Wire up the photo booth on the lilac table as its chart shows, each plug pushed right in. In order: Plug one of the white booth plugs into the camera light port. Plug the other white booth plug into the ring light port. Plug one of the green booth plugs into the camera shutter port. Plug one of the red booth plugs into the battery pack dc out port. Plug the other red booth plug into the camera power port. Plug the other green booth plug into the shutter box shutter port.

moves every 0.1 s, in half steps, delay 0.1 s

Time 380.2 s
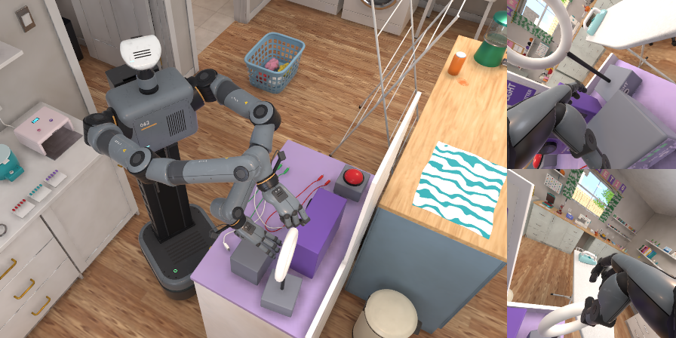C551 R537774418521597488559478422016t517524608i526569609m506544575r487540567e426754455 L510852444517596521415504553096t517536607i532370606m506370608r480371605e517761515

L496514501497500500500m500499500
L493528501
L491532503
L493532504497500500500
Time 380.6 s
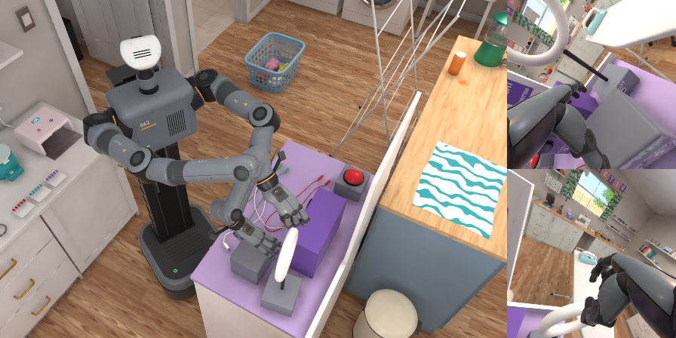C551 R537774418521597488559478422016t517524608i526569609m506544575r487540567e426754455 L509856444517596520415504553096t517537607i532370606m506369607r480370604e517763515

L497532503
L499530501
L500528500
L500526500
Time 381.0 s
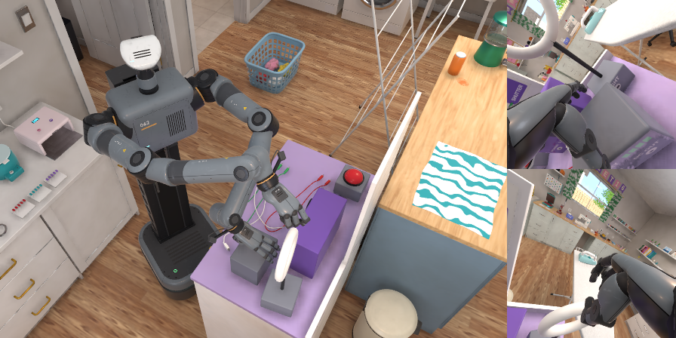C551 R537774418521597488559478422016t517524608i526569609m506544575r487540567e426754455 L508863444518597519415505553096t517536607i532370606m506369608r480370604e516767513

L500516500
hold
hold
hold
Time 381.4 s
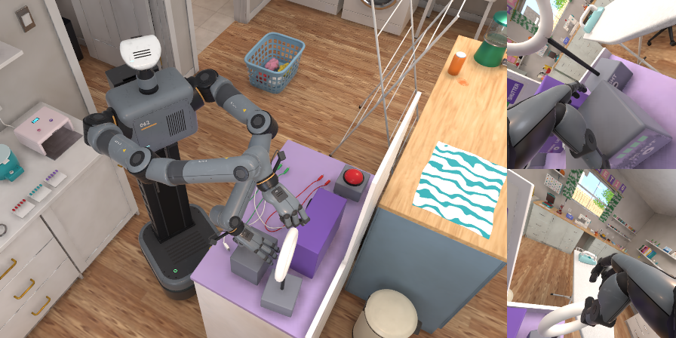C551 R536774418521597488559478422016t517524608i526569609m506544575r487540567e426754455 L508866444517597519415505553096t517536607i532370606m506369608r480370604e515769513

Lt500498501i500503503m500503503r500503503
Lt500494505i499508507m500509507r501508507
Lt500489509i499512510m500513510r501512510
Lt500489509i499512509m500513509r501512509
Lt501489507i499512508m500512508r501513508
